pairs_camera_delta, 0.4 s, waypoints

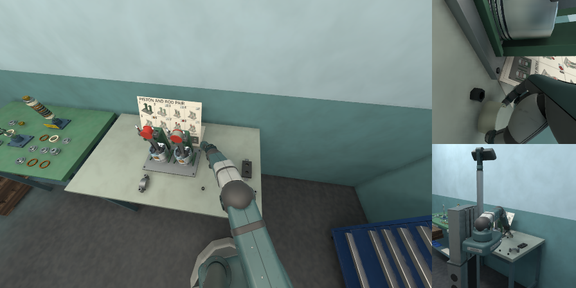R -39 13 980, 37 -5 93, -84 -44 31, 32, tips 15 14 124, 15 80 125, 6 44 67. Base. Head 79 55. Camera 841, 0 -57 -82

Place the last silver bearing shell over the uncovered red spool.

position x=+14 y=-27 z=-47 rotation rx=+0.0 ry=+0.1 rz=+0.0 grip=-14 thumb thumb_x=+0 thumb_y=+11 thumb_z=-1 index index_x=+1 index_y=-11 index_z=-1 middle middle_x=+0 middle_y=+0 middle_z=-3 | base forward=+0 left=+0 turn_left=+0.1
